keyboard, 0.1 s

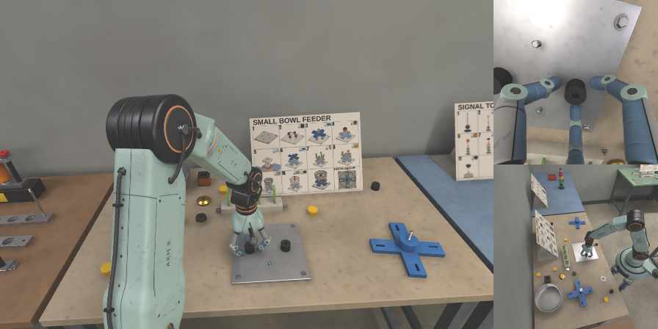R -25 688 607, 1 100 -1, -95 1 33, 44, tips 0 -31 146, 26 15 146, -26 15 146. Base. Camera 718, -3 54 84, 100 5 0

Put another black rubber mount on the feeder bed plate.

> r6 z2
